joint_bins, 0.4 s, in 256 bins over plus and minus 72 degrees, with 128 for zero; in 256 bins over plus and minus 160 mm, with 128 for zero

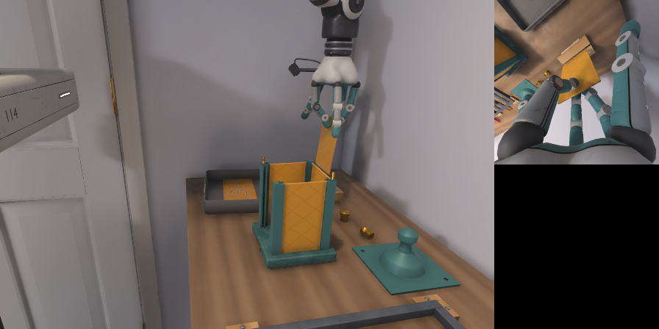R joints -18 52 67 0 61 19, 705 213 186, 0 0 -100, 100 -2 0, 0, tips 0 -7 145, 94 -30 144, 6 6 148, -6 7 148, -90 -29 145. Torso joints 768. Base. Camera 369 -463 342, 19 92 -34, 98 -19 1

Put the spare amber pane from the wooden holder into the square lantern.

129 118 139 128 125 128 10 128 128 128 128 128 128 128 128 128 128 128 128 128 128 128 128 128 128 128
